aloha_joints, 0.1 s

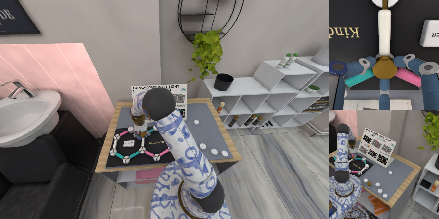R joints -39 38 -4 105 4 37 -27, 435 271 44, 1 0 -100, 50 87 1, 34, tips 0 -23 145, 22 14 145, -22 14 145. Torso joints 504. Base. Head -4 47. Camera 17 144 748, 68 -5 -73, -7 -100 0
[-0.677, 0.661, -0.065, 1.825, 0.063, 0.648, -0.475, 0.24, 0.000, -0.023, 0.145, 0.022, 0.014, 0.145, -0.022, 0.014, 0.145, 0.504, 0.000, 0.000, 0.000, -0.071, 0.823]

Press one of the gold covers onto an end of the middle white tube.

[-0.674, 0.671, -0.064, 1.826, 0.064, 0.641, -0.476, 0.14, 0.000, -0.005, 0.137, -0.002, 0.000, 0.133, 0.002, 0.000, 0.133, 0.503, 0.000, 0.000, 0.000, -0.073, 0.823]
